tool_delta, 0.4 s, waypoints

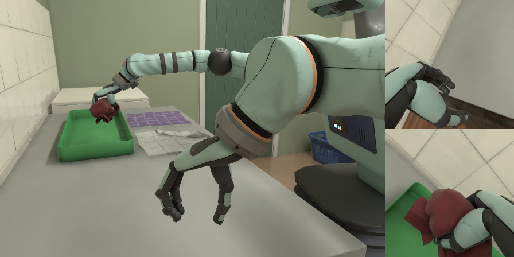R -308 220 935, -15 99 -3, -97 -15 -19, 13, tips 13 22 105, 17 47 105, 3 48 106. L 6 204 320, 0 100 0, 96 0 -28, 40, tips 13 -13 104, 18 -66 106, 4 -66 105. Base. Camera 346, 0 28 96, 100 0 0

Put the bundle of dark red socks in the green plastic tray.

R495496555499500500496t500503500i500498499m500498499 L500500500500500500501t500500500i500500500m500500500 B500500500
